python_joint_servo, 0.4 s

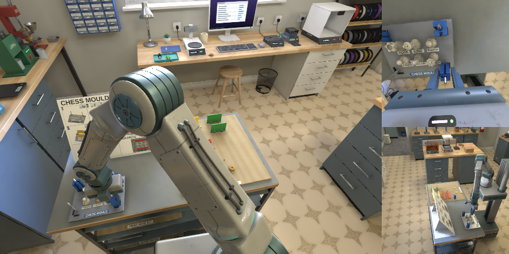R joints -37 39 20 111 -22 34 67, 348 379 61, -1 0 -100, 7 -100 0, 28. Torso joints 593. Base. Camera 4 138 747, 70 -10 -71, -15 -99 0
arm.servo_j([-0.651, 0.681, 0.341, 1.934, -0.380, 0.593, 1.175])
arm.gripper.move(0.028)
torso.move(0.593)
base.move(0.000, 0.000, 0.000)

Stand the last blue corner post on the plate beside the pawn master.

arm.servo_j([-0.633, 0.630, 0.364, 1.939, -0.354, 0.635, 1.155])
